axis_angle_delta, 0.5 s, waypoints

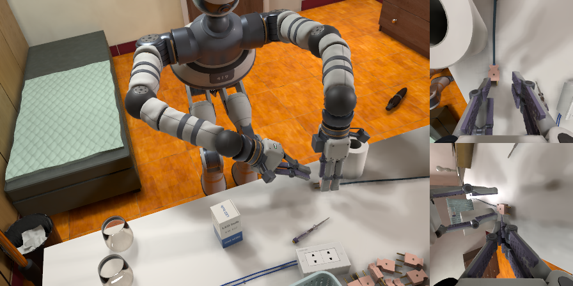R 580 93 47, 17 82 -55, -12 -54 -84, 0. L 625 135 51, 7 -7 -100, 99 -14 8, 42. Camera 1192 -226 766, -74 11 -66, 24 97 -11

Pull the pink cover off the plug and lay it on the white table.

right position: 0.0 0.4 -0.4; rotation: 0.29 -0.49 -0.83 0.1
left position: -1.3 0.7 -0.5; rotation: 0.57 0.57 -0.59 6.2
